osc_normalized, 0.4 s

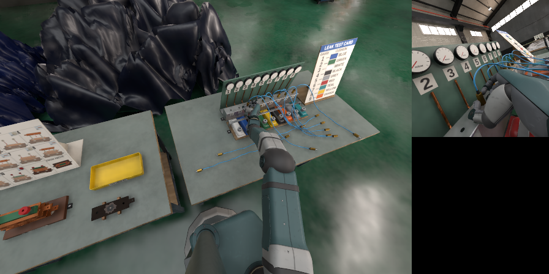R 438 756 884, -12 94 -33, 96 20 22, 10, tips 20 29 106, 18 66 107, 6 43 71. Base. Head 70 60. Camera -37 236 1565, 17 47 -87, 94 -34 0

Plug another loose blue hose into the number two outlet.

[0.010, -0.344, 0.227, -0.049, 0.077, -0.067, 0.74, -0.008, -0.001, 0.001, -0.005, 0.004, 0.007, 0.000, 0.000, 0.000, 0.000, 0.000, 0.000, 0.000, 0.000]
